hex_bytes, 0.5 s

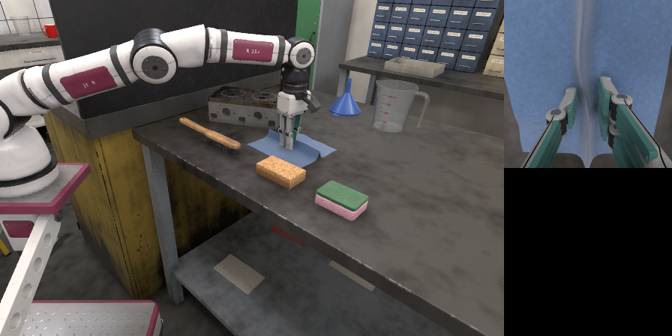R 118 401 844, -1 100 0, -77 0 -64, 22. Camera 1281, 1 50 86, 100 -1 0

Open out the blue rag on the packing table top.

7FE7BF7C480980A8045BC
